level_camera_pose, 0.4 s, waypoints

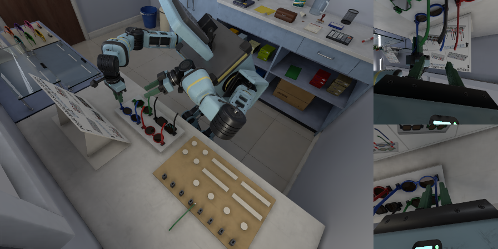R -304 693 672, -2 100 -1, -74 -1 67, 19. L -143 589 624, -87 45 -20, 13 -18 -97, 52. Base. Camera 793, 5 80 60, 100 -6 0
R424673418498600499426499567019 L464647406413545480513482403052 B500500500

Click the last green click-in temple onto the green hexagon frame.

R428671424499600499426499567024 L470648383422560481545532417064
